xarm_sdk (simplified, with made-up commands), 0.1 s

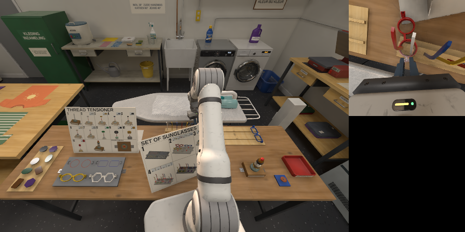R 595 -185 914, -24 -12 -96, -5 99 -11, 12. Base. Head -14 44. Camera 3 130 1636, 69 -17 -70, -24 -97 0
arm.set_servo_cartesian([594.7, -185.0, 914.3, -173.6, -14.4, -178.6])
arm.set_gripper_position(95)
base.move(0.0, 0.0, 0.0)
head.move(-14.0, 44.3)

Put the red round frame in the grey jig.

arm.set_servo_cartesian([596.9, -185.5, 927.6, -173.6, -14.4, -178.6])
arm.set_gripper_position(0)
